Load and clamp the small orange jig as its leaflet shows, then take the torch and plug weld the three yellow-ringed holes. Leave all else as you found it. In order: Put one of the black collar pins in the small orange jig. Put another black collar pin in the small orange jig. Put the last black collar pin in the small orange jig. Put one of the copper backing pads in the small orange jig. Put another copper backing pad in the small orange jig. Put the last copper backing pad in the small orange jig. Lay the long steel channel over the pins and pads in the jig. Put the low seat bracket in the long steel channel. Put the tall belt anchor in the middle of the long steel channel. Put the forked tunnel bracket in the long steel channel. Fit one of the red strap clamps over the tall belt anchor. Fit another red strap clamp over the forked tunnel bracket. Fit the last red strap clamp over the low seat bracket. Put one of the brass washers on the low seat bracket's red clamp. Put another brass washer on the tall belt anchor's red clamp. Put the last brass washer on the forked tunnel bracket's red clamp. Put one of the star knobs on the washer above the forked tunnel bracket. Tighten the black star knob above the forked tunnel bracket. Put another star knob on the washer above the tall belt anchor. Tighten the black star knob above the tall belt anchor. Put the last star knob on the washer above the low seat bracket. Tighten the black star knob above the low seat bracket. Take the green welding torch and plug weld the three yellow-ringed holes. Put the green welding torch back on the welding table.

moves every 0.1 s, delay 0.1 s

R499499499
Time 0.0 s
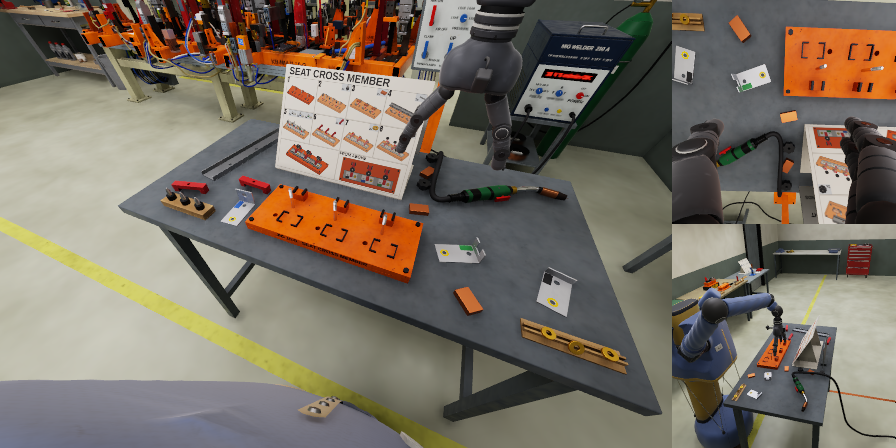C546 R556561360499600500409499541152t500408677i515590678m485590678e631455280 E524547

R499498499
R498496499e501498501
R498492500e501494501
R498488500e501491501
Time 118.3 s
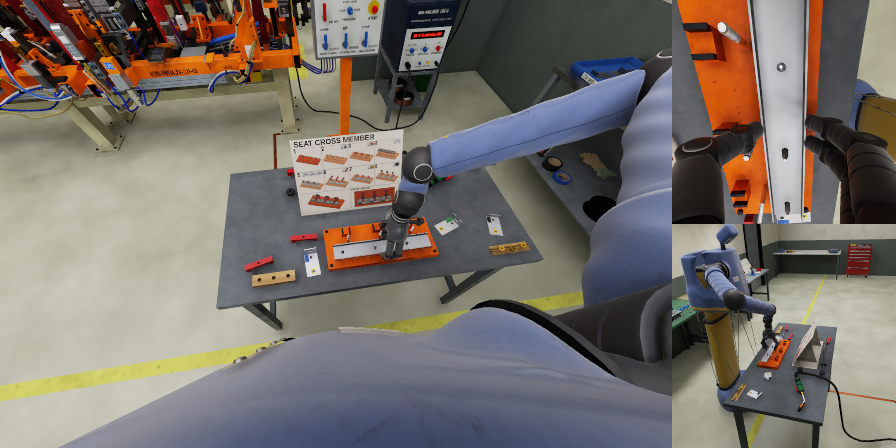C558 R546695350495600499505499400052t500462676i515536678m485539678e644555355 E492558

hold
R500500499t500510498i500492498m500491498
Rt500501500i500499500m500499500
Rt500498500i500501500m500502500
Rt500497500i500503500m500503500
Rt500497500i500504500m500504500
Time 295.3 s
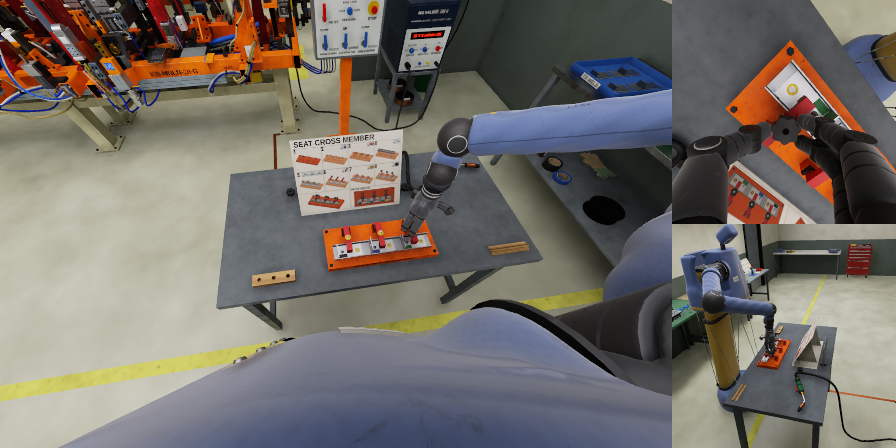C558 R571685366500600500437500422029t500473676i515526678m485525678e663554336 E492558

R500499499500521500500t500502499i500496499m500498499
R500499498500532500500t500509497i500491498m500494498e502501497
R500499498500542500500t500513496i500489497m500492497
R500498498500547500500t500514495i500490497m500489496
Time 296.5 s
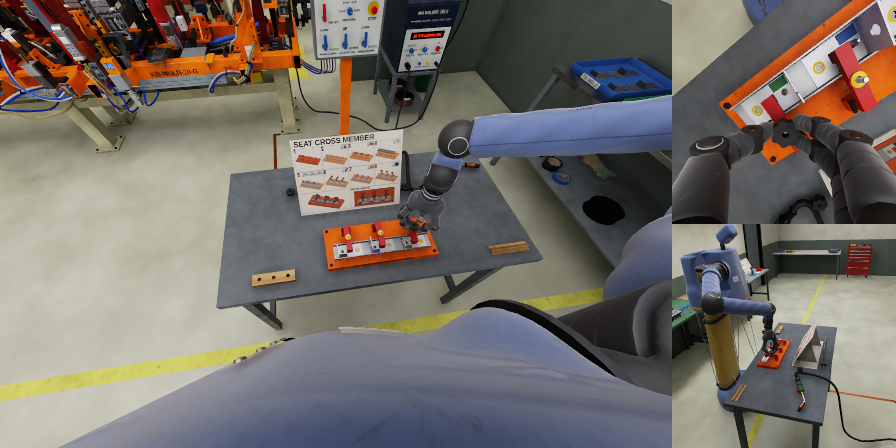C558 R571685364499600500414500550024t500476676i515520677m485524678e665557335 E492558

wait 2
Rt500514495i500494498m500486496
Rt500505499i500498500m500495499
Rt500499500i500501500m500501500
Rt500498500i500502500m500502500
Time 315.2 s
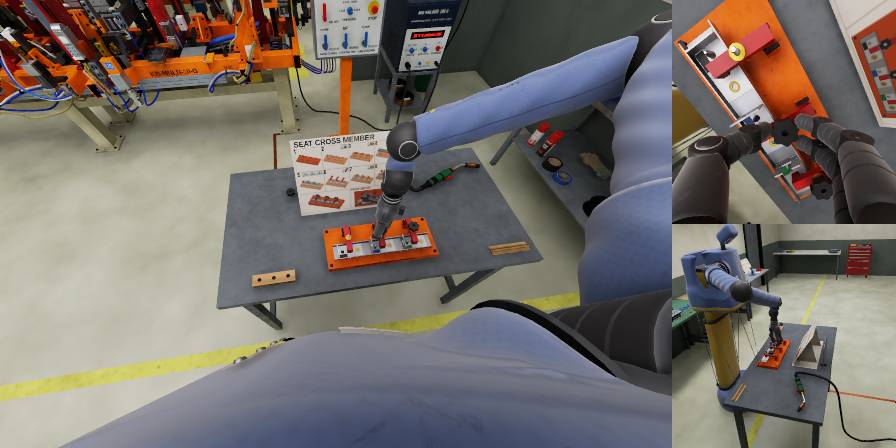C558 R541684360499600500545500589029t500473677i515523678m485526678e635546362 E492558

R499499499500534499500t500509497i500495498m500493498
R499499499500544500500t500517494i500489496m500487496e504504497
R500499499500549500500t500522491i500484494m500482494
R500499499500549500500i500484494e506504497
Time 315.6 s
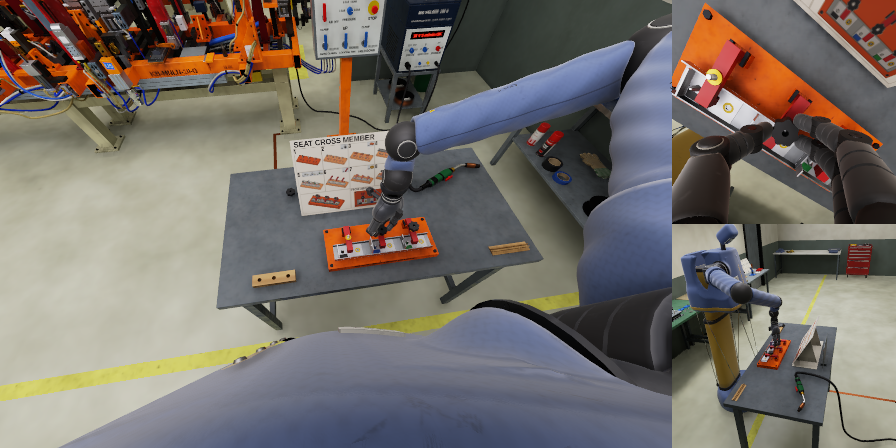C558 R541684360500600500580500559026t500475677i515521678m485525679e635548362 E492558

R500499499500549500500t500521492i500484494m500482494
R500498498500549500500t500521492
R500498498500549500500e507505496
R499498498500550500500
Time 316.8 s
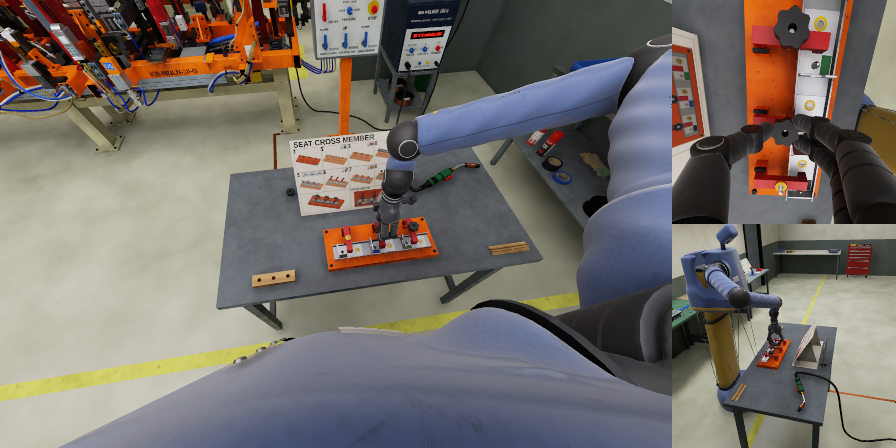C558 R541684361500600500506500400024t500475677i515520678m485524678e639555359 E492558

R497499498500549500500
R497498498500550500500e506506496
R497498498500549500500
R496499498500549500500e505505497
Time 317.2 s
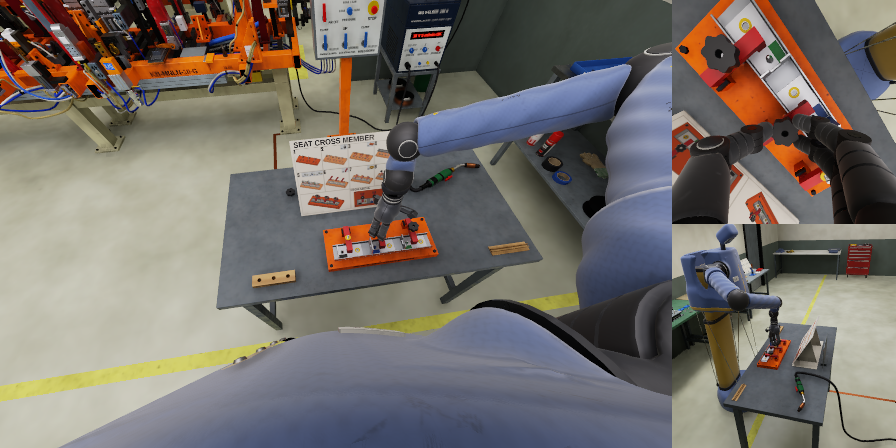C558 R541684360500600500439500421024t500475677i515520678m485524678e639557358 E492558

R496498499500549500500e504505497
R497498499501549500500e504504497
R497499499501549500500
R497498499500550501500e505504495
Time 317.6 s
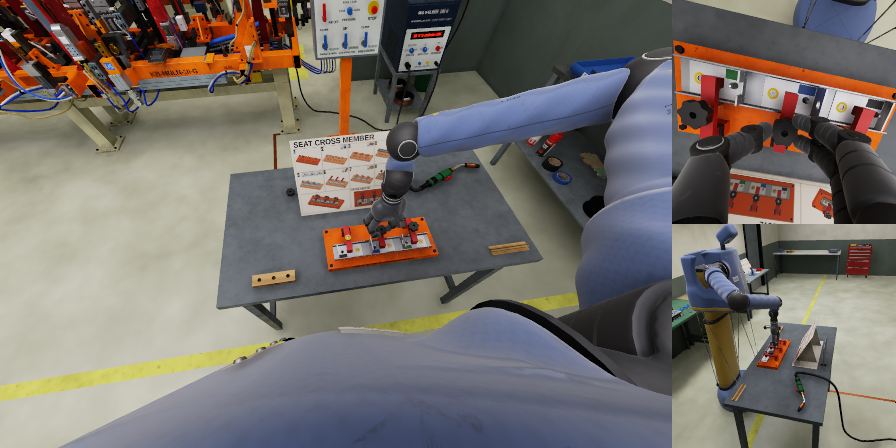C558 R541684360500600500402500480024t500475677i515520678m485523678e640559358 E492558

R497498500500550501500
R497499500500549500500
R497498500500549500500e503505497
R497498500500549500500
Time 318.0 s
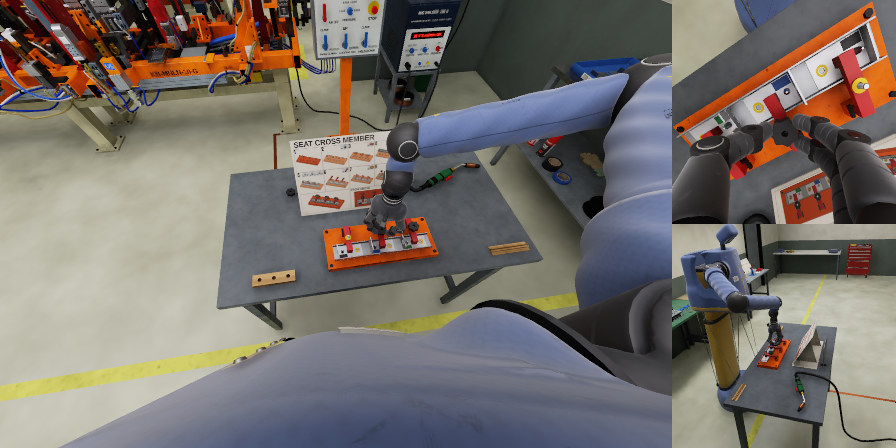C558 R541684360500600500413500550024t500475677i515520678m485523678e640561357 E492558

R498499500501549500500
R498498500501545500500e503504497
R498498500500528500500
hold
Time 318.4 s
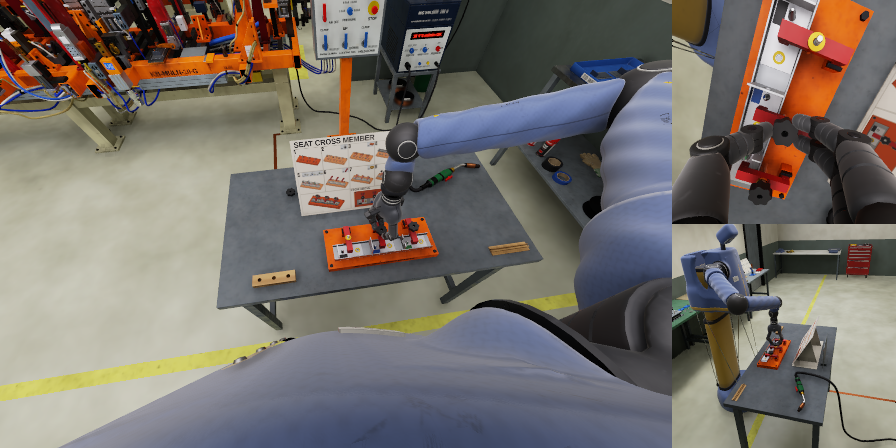C558 R541684360500600500465500594024t500475677i515520678m485523678e641563357 E492558

hold
Rt500521492i500487495m500484494
R499498499501498500500t500510497i500494498m500492498
R499498499501495500500t500499500i500500501m500500501
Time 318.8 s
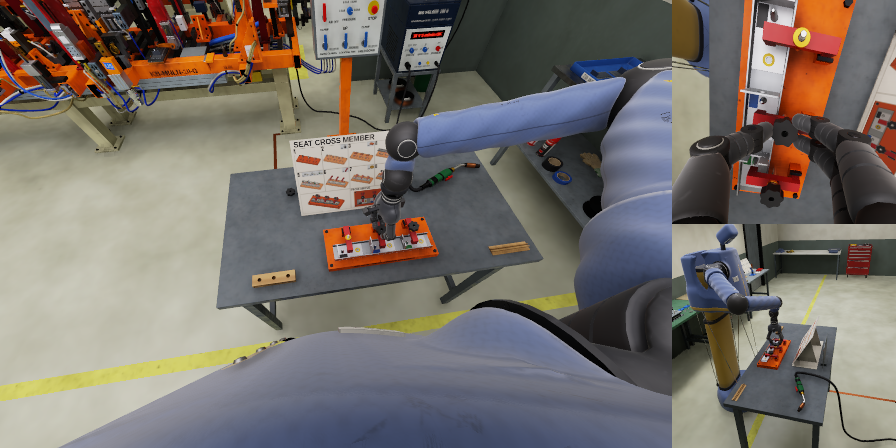C558 R541684360500600500474500596024t500475677i515520678m485524678e641563357 E492558

R499499500500489500500t500498500i500501500m500501500
R499499500500482500500t500497500i500502500m500503500
R499499499500469500500t500497499i500504499m500504499e504498498
R500499499500457500500t500496500i500508500m500505500
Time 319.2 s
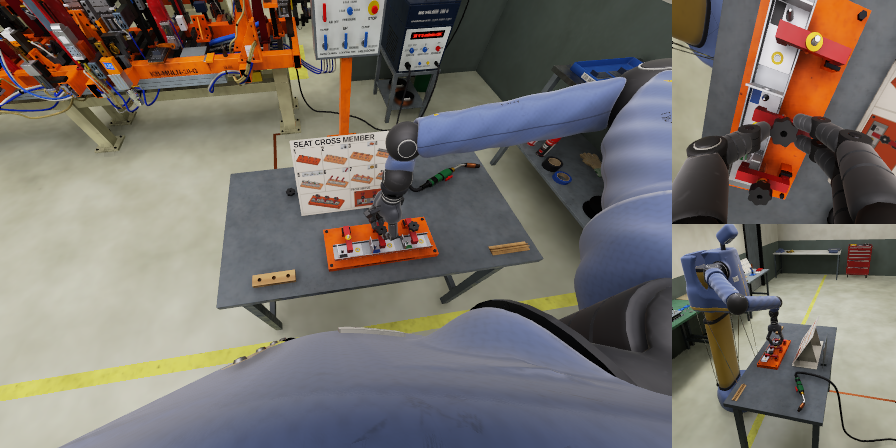C558 R541684360500600500455500589030t500471677i515522678m485526679e641563357 E492558

R500498499500451500500t500497500e502494499
R499498499500450500500t500499500m500502500
R499499499500450500500
R499500498500451500500e502497499
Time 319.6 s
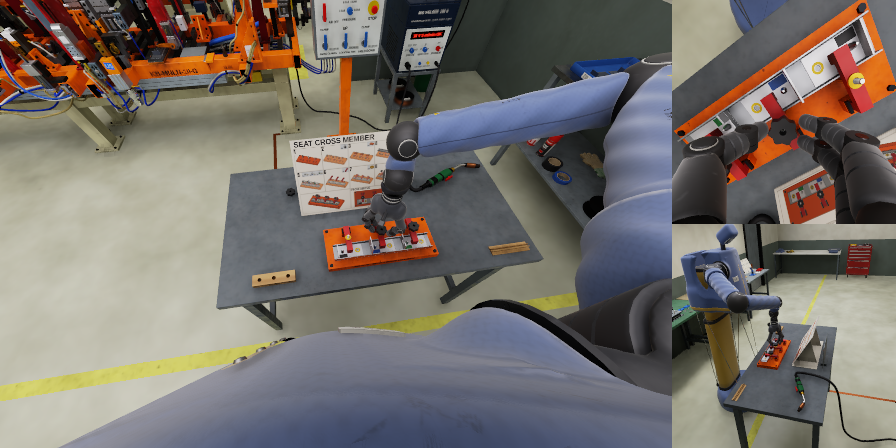C558 R541684360500600500408500538038t500468677i515529678m485530679e641561357 E492558

R500499499500451500500t500501500
R499498499501450500500e500494500
R500498499501450500500
R500498499500450500500
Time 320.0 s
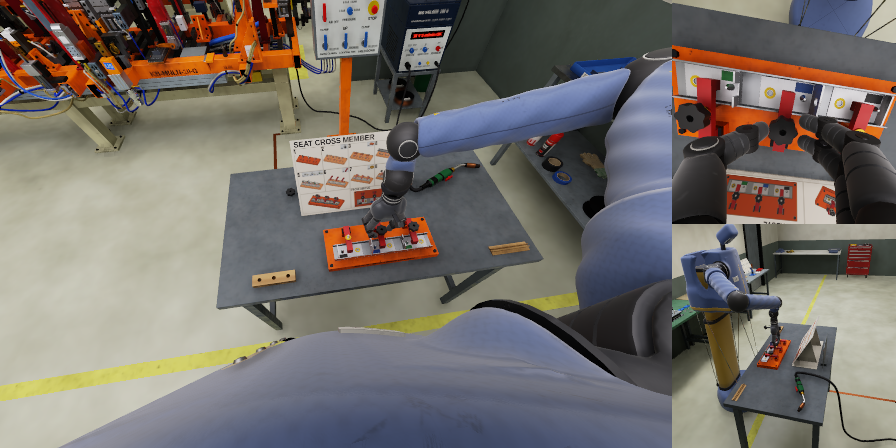C558 R541684360500600500405500467038t500469677i515529678m485530678e640559358 E492558

R499499499500450500500e499495500
R499499499500450500500
R499498500501451500500
R499498500501451500500e501496499
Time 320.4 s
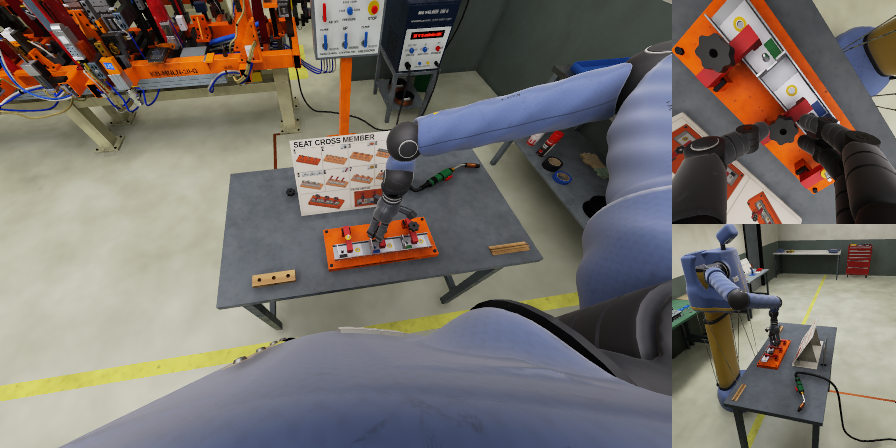C558 R541684360500600500451500413038t500469677i515529678m485530678e639556359 E492558

R499499499500450500500
R499499499500450499500e498494502
R499499498500450500500
R498498499500450500500
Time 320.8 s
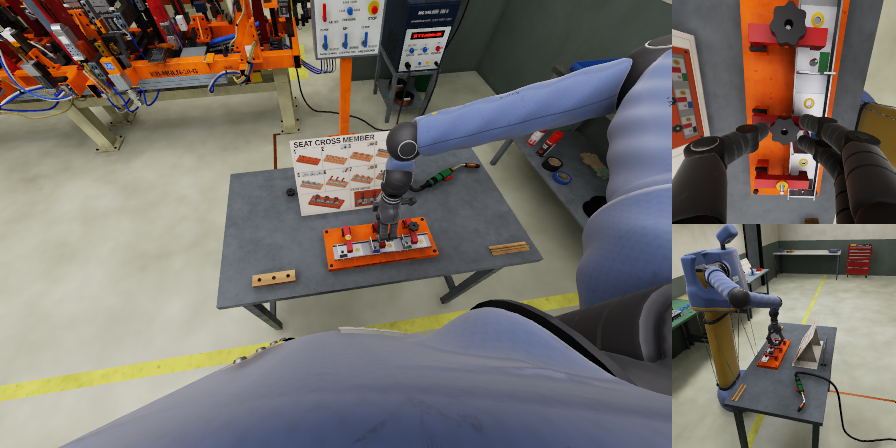C558 R541685360500600500521500402038t500469677i515529678m485530678e638555360 E492558

R499498499500451500500e500495500
R499498499501451500500
R499499499501450500500e501494500
R499499498500450500500
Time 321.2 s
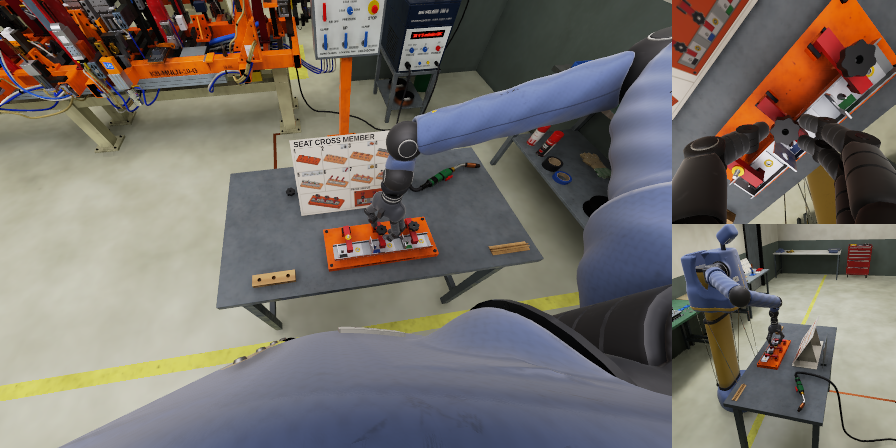C558 R541684360500600500581500441038t500469677i515529678m485530678e638552360 E492558

R498498499500450500500
R499498499500450500500
R499499498500450500500e500493501
R499499498500451500500
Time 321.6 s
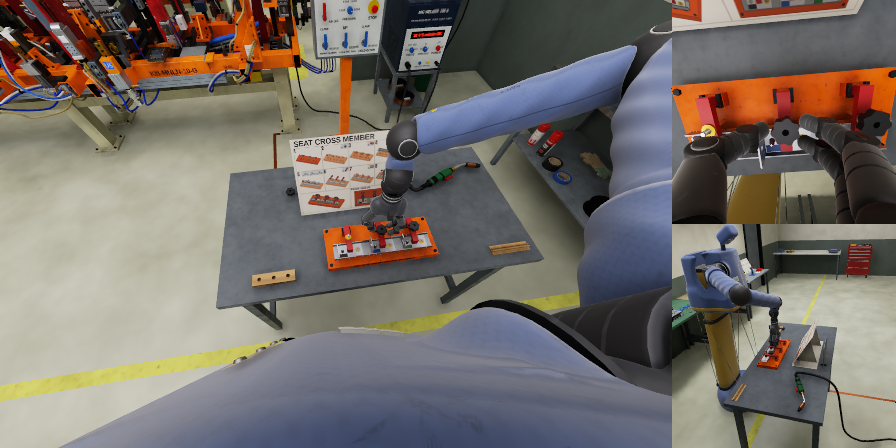C558 R541683360500600500600500510038t500469677i515529678m485530678e637550361 E492558

R499499499500451500500
R499499499500450500500e500494500
R499498499500450500500
R499498499501455500500
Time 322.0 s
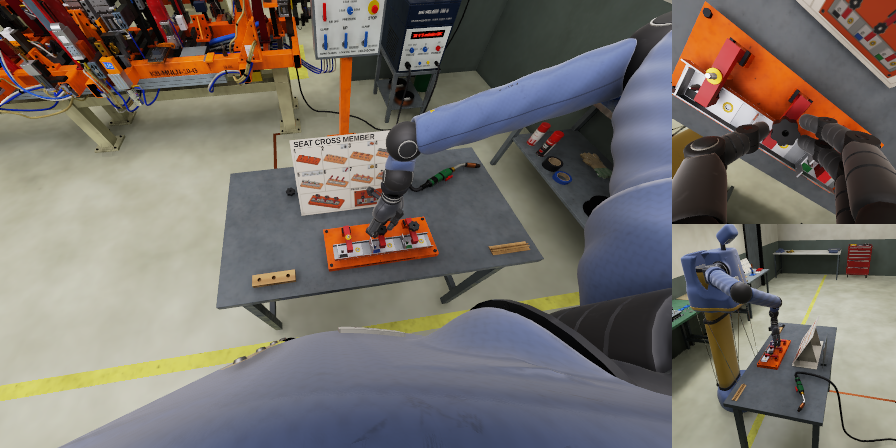C558 R540684360500600500568500573038t500469677i515529678m485530678e635547362 E492558

R500499498500472500500
hold
hold
Rt500501500i500499500m500498500
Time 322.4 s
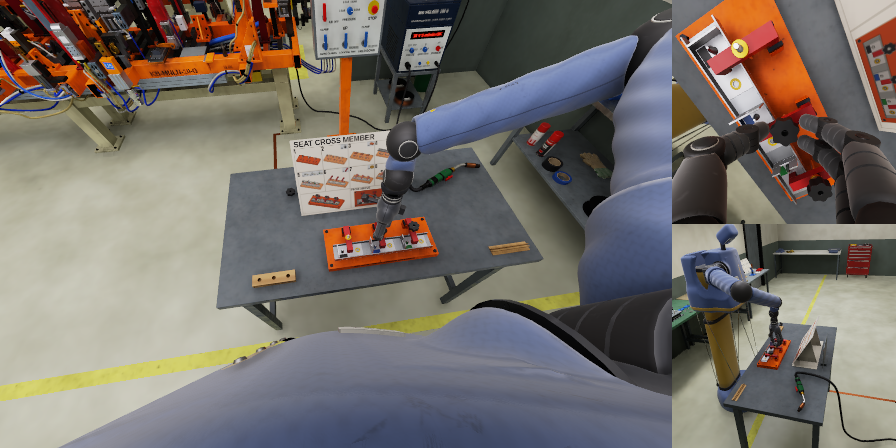C558 R541684360500600500540500592038t500469677i515529678m485530678e635546362 E492558

R499499499500501500500t500506500i500495500m500494500
R499499499500502500500
R499499499500505500500t500506500i500495500m500494500
R499499499501508500500t500500499i500494500m500494500
R499499499501514499500i500495500m500499500
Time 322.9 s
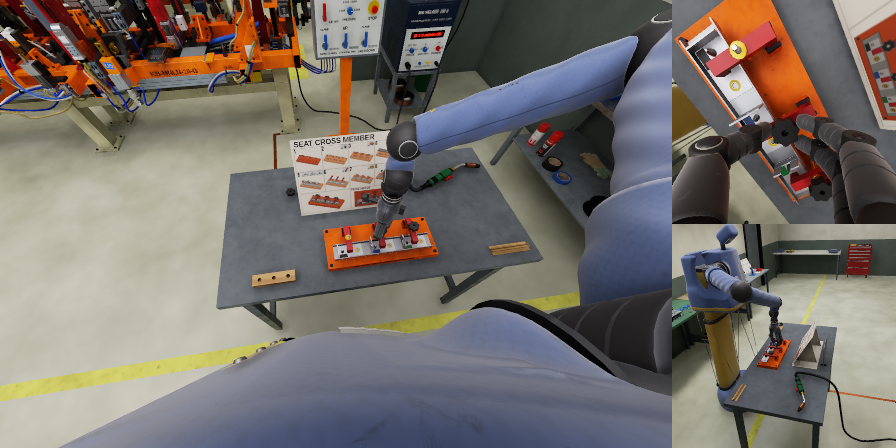C558 R541684360500600500543501590029t500473677i515525678m485525679e635546362 E492558

R499499499500522499500t500500499i500494499
R499499498500533500500t500506499i500498499m500495498e504503498
R499499498500543500500t500514496i500493497m500488496
R499498499500548500500t500520493i500487495m500483494e506505497
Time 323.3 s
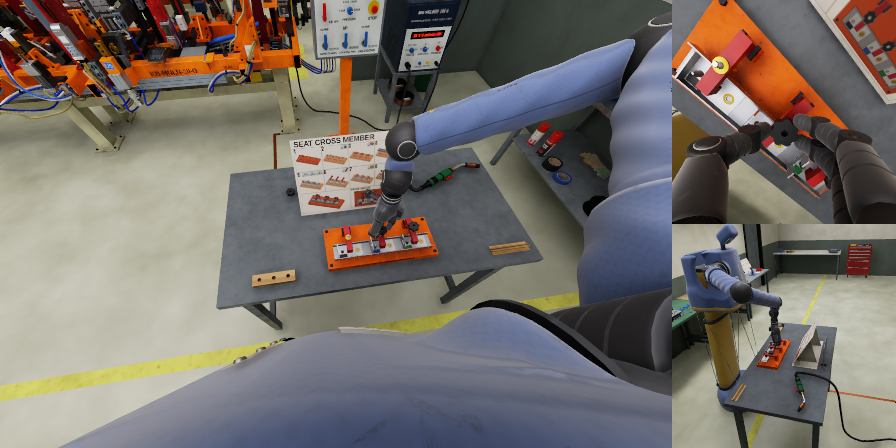C558 R541684360500600500569500572027t500473676i515521678m485524679e635548362 E492558

R499498499500549500500t500521492i500485494m500481493
R499499499500550500500e506505497
R500498498500550500500
R499498498500549500500m500482494
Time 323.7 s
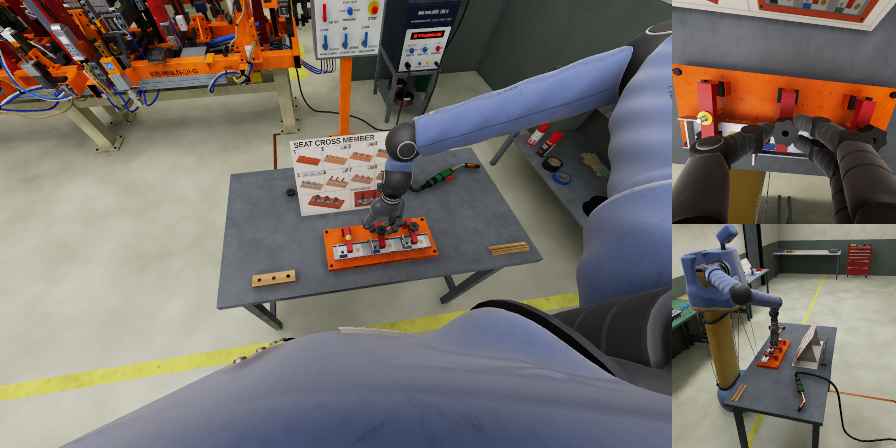C558 R541685360500600500600500510024t500475676i515521678m485523678e636550361 E492558

R499498498500549500500e507505496
R499498498500549500500
R499498498500549500500
R499498497500549500500e506505496
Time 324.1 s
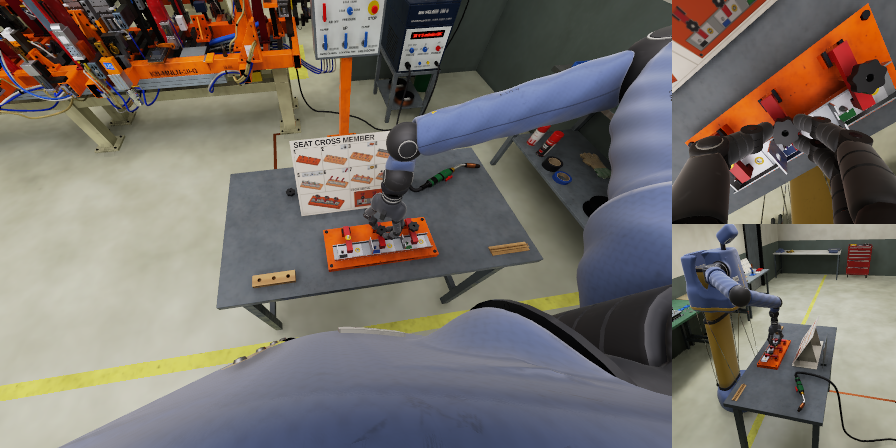C558 R541685361500600500582500442024t500475676i515521678m485523678e637552360 E492558

R499498497500550500500
R498498497500549500500
R498498497500549500500e504507496
R498498497500549500500
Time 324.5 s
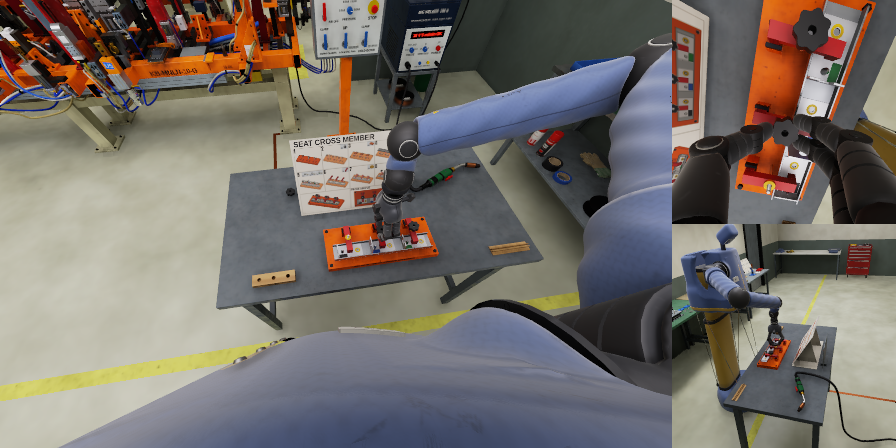C558 R541684360500600500523500403024t500475676i515521678m485523678e639554359 E492558

R498498497500549500500e504504497
R497498498500549500500
R497498498500549500500
R497498498500550500500e504505497
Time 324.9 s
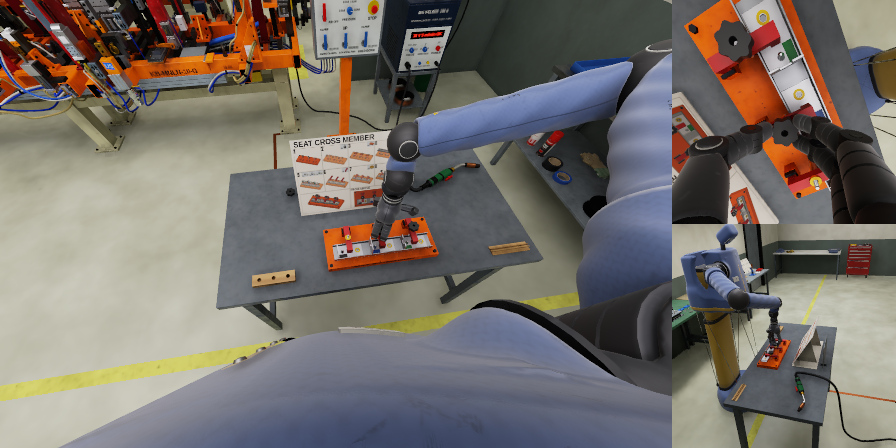C558 R541684360500600500454500411024t500475676i515520677m485522678e639556359 E492558

R497498498500549500500
R497498498500549500500
R497498498500549501500e505505495
R497498499500549501500
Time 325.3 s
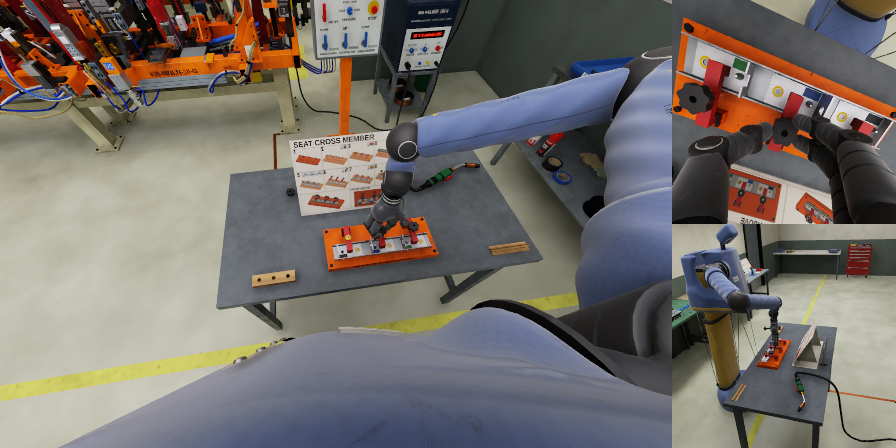C558 R541685360500600500407501463024t500475676i515520677m485522678e640559358 E492558

R497498499500549500500
R497498499500549500500e504505497
R497498499500549500500
R497498499500550500500e504504497
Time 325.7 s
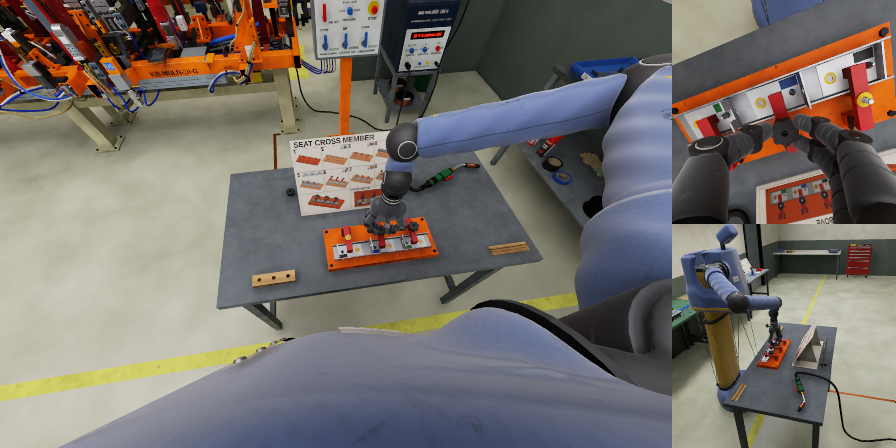C558 R541685360500600500406500533024t500475676i515520677m485522678e640561358 E492558

R497498499500549500500
R497498499500549500500e504503497
R498498499501545500500
R498498499501527500500
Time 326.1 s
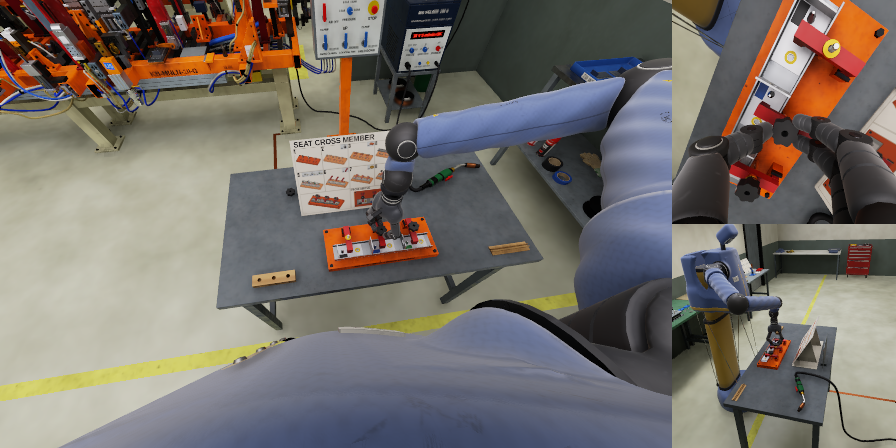C558 R541685360500600500451501587024t500475676i515520677m485523678e640563357 E492558

R498498499500510501500
hold
hold
R498498499500498500500t500514495i500490497m500488496
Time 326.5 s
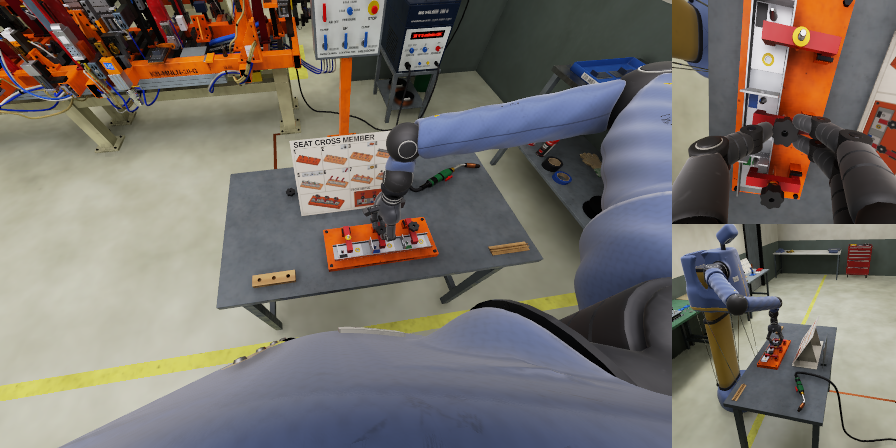C558 R541685360500600500474500597024t500475676i515520677m485523678e641564357 E492558

R498498499500495500500t500504499i500497499m500496499
R498498499501489500500t500499500i500501500m500501500
R498498499501481500500t500498500i500502500m500502500e501498499
R499499499500468500500t500497500i500503500m500504500
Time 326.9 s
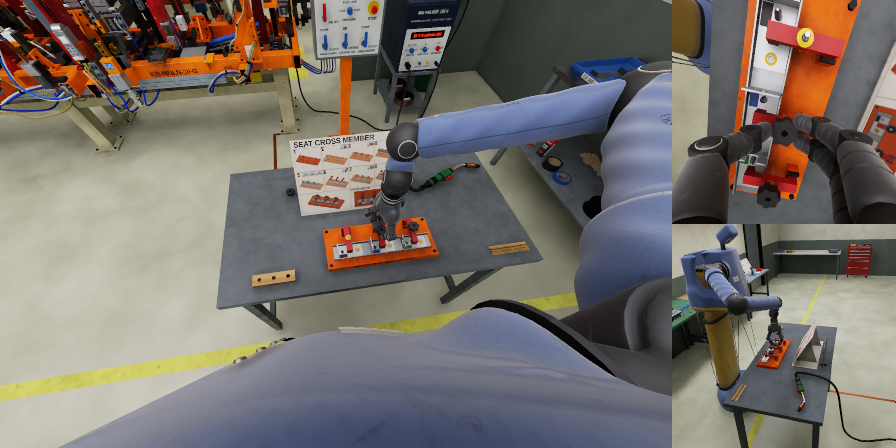C558 R541685360500600500467500594026t500473677i515521678m485523678e641563357 E492558

R499499499500457500500t500496500i500505500m500505500e502495499
R500499499500451500500t500496500i500506500m500506500
R500498499500450500500i500505500m500504500
R500499499500450500500t500499500m500501499e500494500
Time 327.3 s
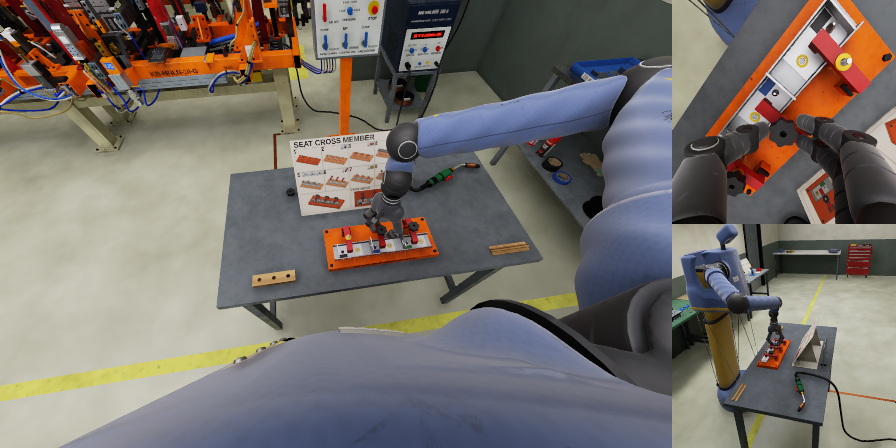C558 R541685360500600500422500562036t500469677i515526678m485528679e641562357 E492558

R500498499501450500500t500501500i500502500
R499498499501450500500
R500499499500451499500
R499499499500451499500e500496501
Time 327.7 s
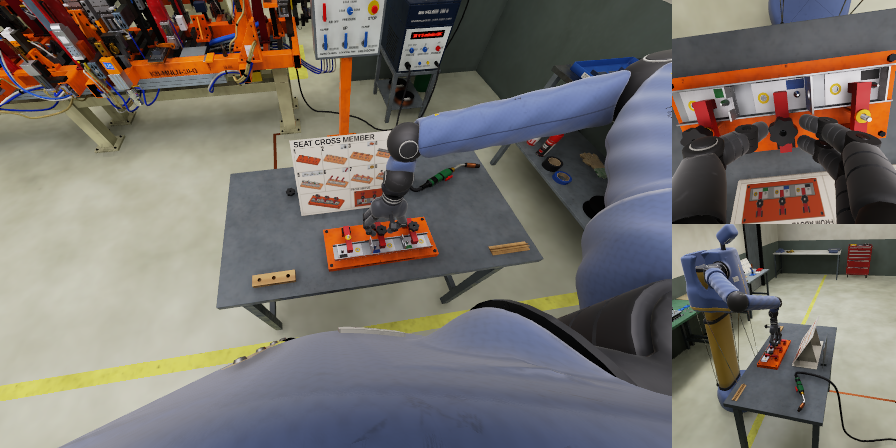C558 R541684360499600500400499494038t500468677i515529678m485529678e641559358 E492558

R499499500500450500500
R499498500500450500500e501493500
R499499499500450500500
R499498499501450500500
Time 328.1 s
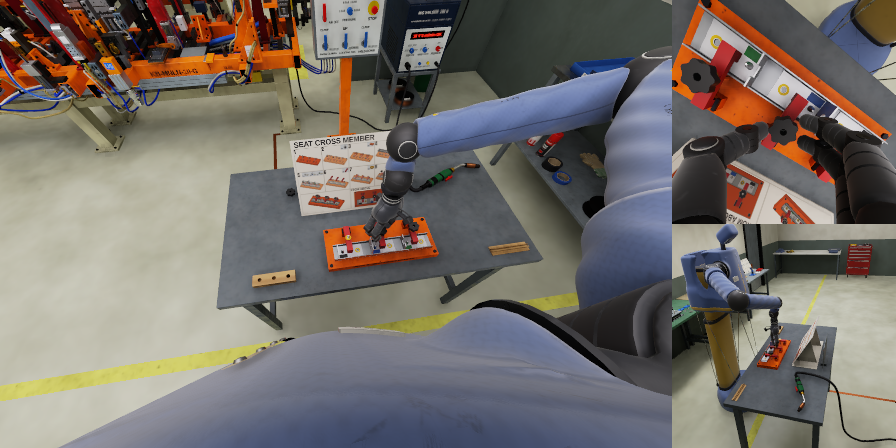C558 R541685360500600500429500430038t500469677i515529678m485529678e640558359 E492558

R500499499500451500500e502496499
R499498499500451500500
R498498499500450500500e500493501
R499499499500450500500
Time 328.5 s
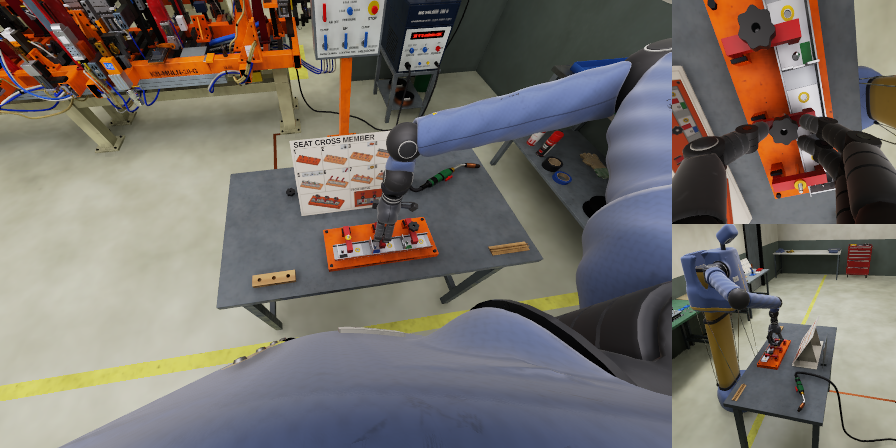C558 R541685360500600500493500400038t500469677i515529678m485529678e639556359 E492558

R499499499500450500500
R499498499501450500500e501496499
R499498499501450500500
R499499499500451500500e500492501
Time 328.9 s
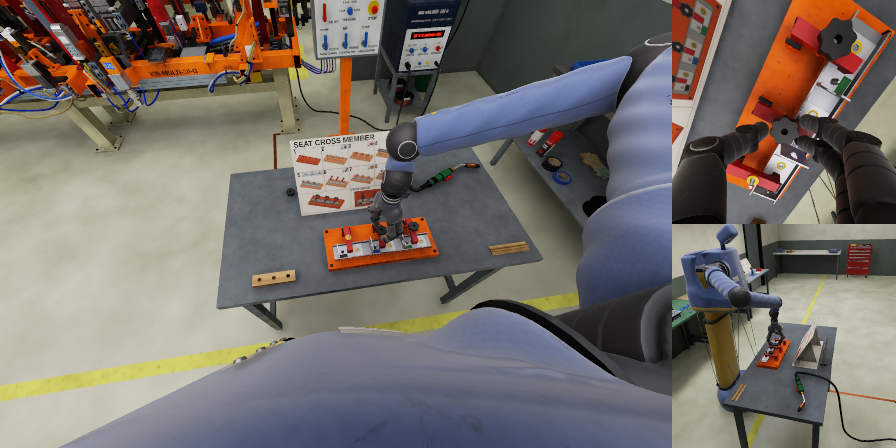C558 R541685360500600500562500421038t500469677i515529678m485529678e638554360 E492558

R499499498500451500500
R498498499500450500500
R499498499500450500500
R499499499500450500500e500494500
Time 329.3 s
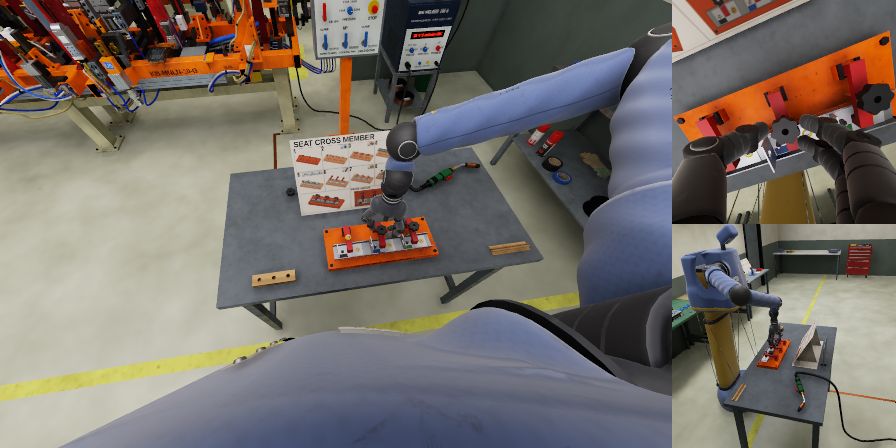C558 R541684360500600500598500482038t500469677i515529678m485529678e637551361 E492558

R499499498500450500500
R499498498500450500500
R499498498500451500500e501495500
R499499499500451500500
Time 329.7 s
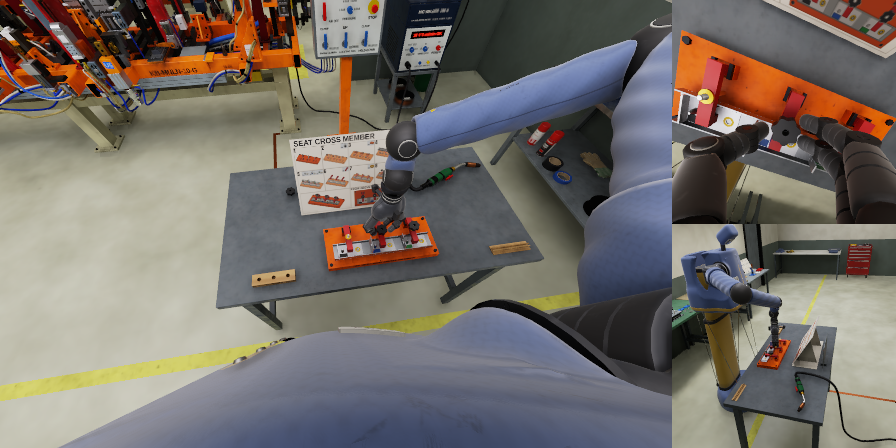C558 R541683360500600500585500552038t500469677i515529678m485529678e636548362 E492558

R499499499500455500500e499494501
R499500498500472500500
R499498499
hold
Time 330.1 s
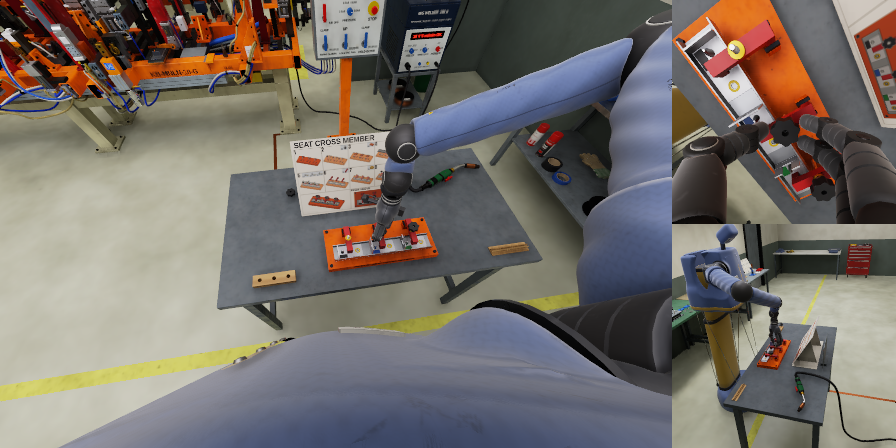C558 R541685360500600500541500591038t500469677i515529678m485529678e634547363 E492558

hold
Rt500505500i500496500m500496500
R499499499500502500500
R499499499500504500500t500505500i500496500
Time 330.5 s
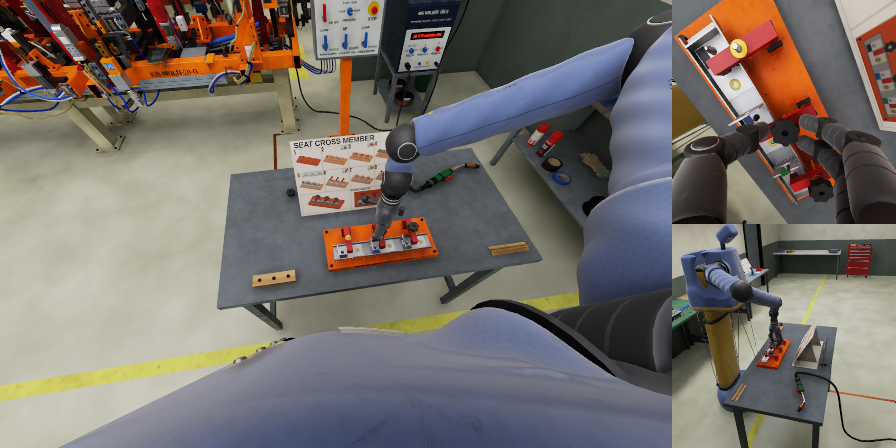C558 R541685360500600500541500591034t500471677i515528678m485528678e634547362 E492558

R499498499500507500500t500505500i500496500m500496500
R499498499501514500500t500500499i500496500m500496500
R499499499501522500500t500499500i500496500m500501500
R499499499500534500500t500501500i500501500m500499500e504504498
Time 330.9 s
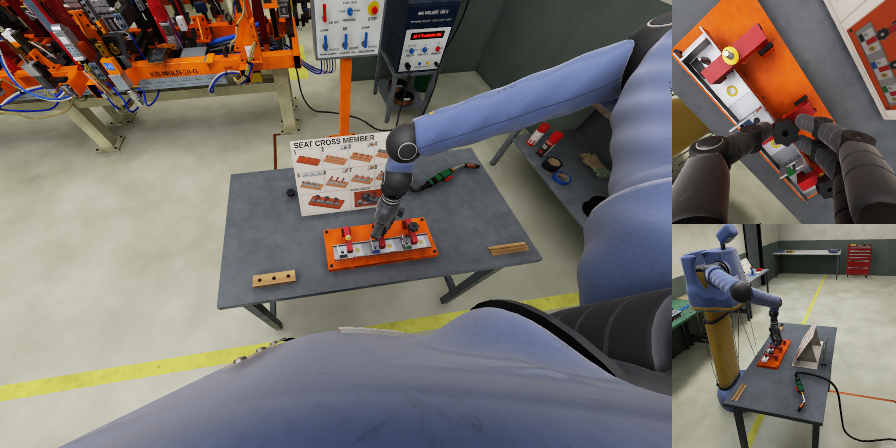C558 R541685360500600500555500584028t500473677i515524678m485525678e635548362 E492558

R499499499500544500500t500509498i500496499m500494499
R500498499500548500500t500517494i500490496m500488496
R500498499500549500500t500522491i500484494m500483494e506505496
R500499499500549500500t500521492i500485495
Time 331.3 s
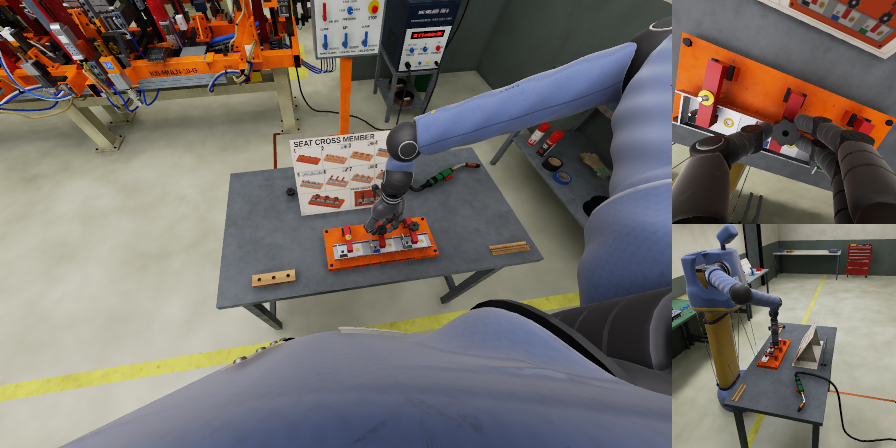C558 R541684360499600500593500536026t500475676i515522677m485525678e636549361 E492558

R500498498500549500500
R500498498500549500500m500484495e506506496
R500498498500550500500
R499498497499550500500
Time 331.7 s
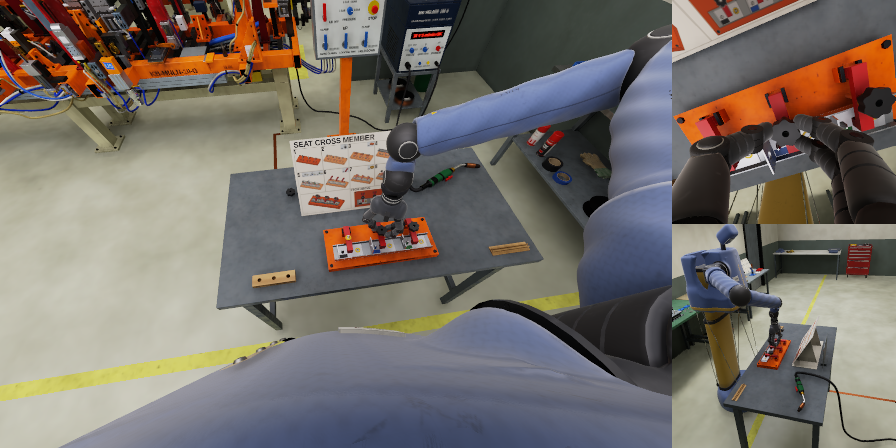C558 R541684361500600501594501466024t500476676i515521677m485524678e637551360 E492558

R499498497499549500500e504504497
R499498497500549500500
R499498497500549500500
R498498496500549500500e505508496
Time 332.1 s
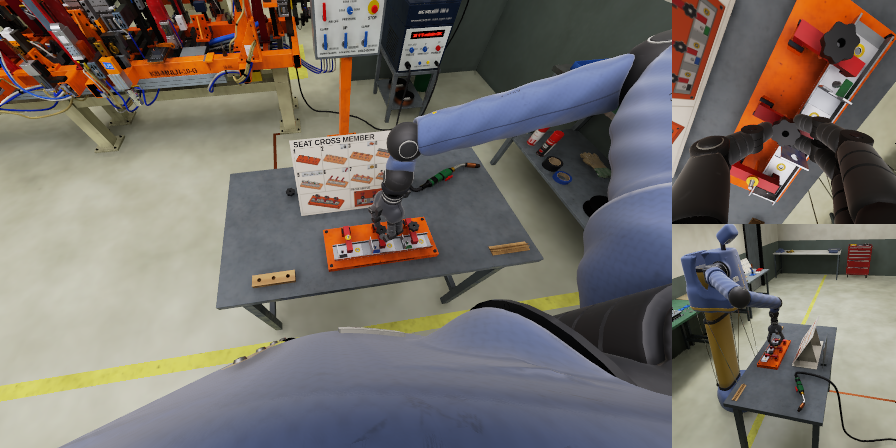C558 R541685361500600501548501412024t500475676i515521677m485524678e638553360 E492558

R498498496500549500500e504505497
R498498497500549500500e503505497
R497498497499550500500
R497498497499549500500e503506497
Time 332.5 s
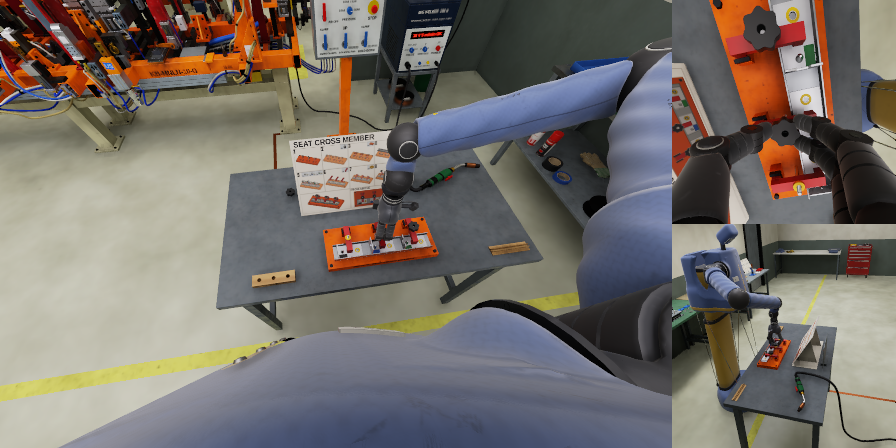C558 R541685360500600501479501402024t500475677i515521677m485524678e639555359 E492558

R497498497500549500500
R497498497500549500500e505506496
R497498498500549501500
R497498498500549500500e504504497
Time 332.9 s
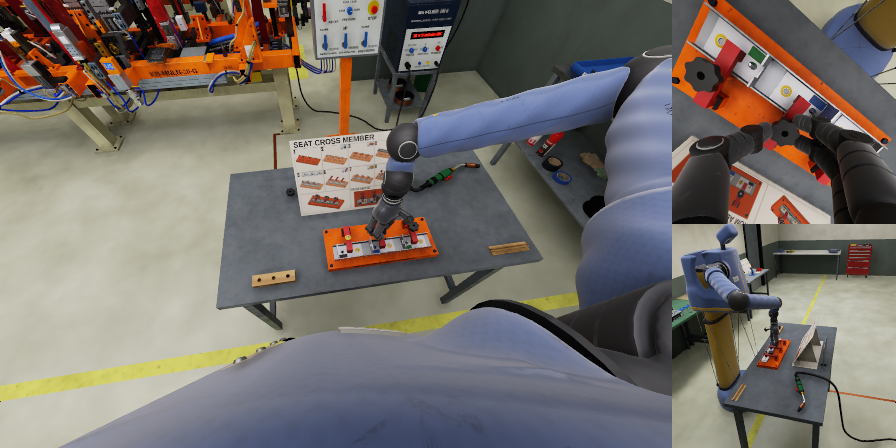C558 R541685360500600500420500440024t500475677i515520677m485524678e639558358 E492558

R496498498500549500500
R496498499500549500500e503503498
R497498499500549501500i500489496e506504495
R497498499500550501500
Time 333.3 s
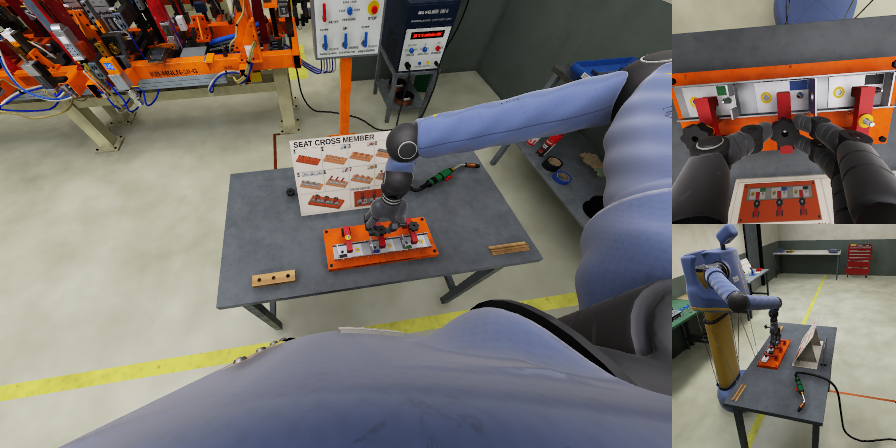C558 R541685360500600500400500507024t500475677i515520677m485524678e640560358 E492558

R497498499500550500500
R497498499500549500500e502506497
R497498500500549500500
R497498500501549500500e504503497
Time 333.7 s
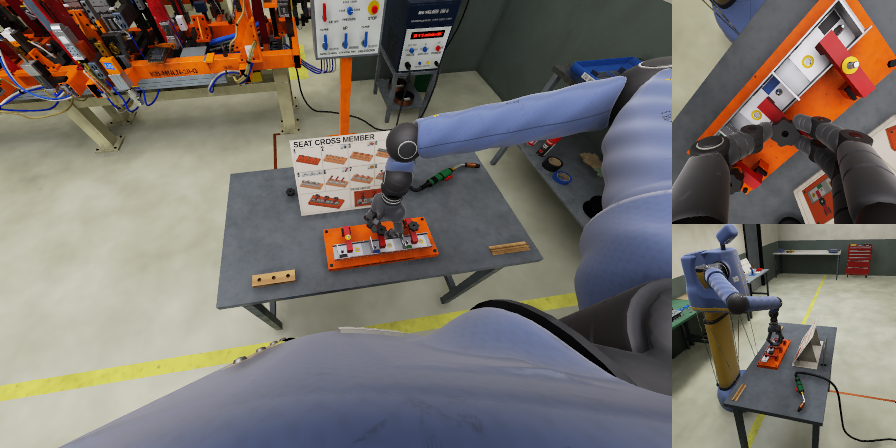C558 R541685360500600500430500571024t500475677i515520677m485524678e641562357 E492558

R497498500501545500500
R498498499500528500500
hold
hold
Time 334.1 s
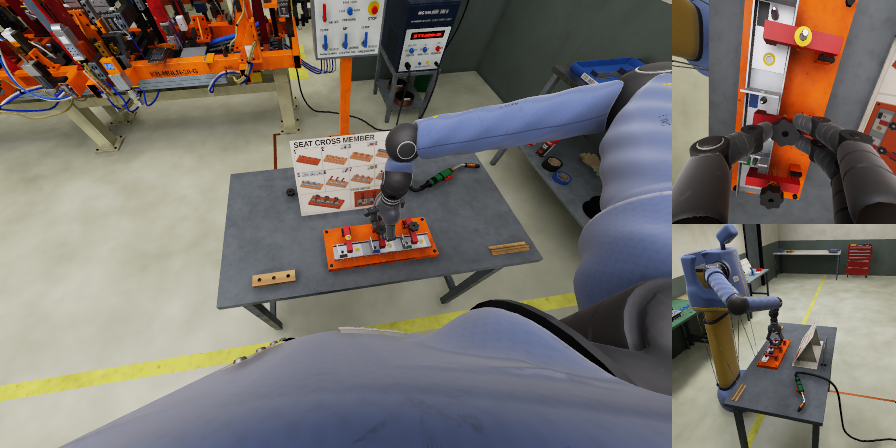C558 R541685360500600500474500597024t500475677i515521677m485524678e641564357 E492558

Rt500515495i500492498m500489497
R498498499501498500500t500507498i500496499m500495499
R498498499501495500500t500499500i500500499m500499500
R498499499500489500500t500499500i500501500m500501500
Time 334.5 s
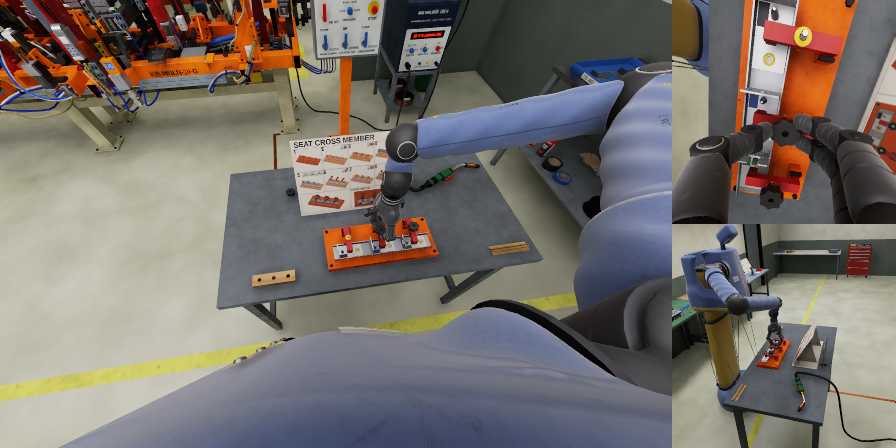C558 R541685360500600500472500596026t500475677i515521678m485525678e641564357 E492558

R499499499500482500500t500498500i500502500m500503500e502496499
R499499499500469500500t500497500i500504500m500504500
R499498499500457500500t500496499i500506500m500505499
R500498499500451500500i500506500m500503499e503496498
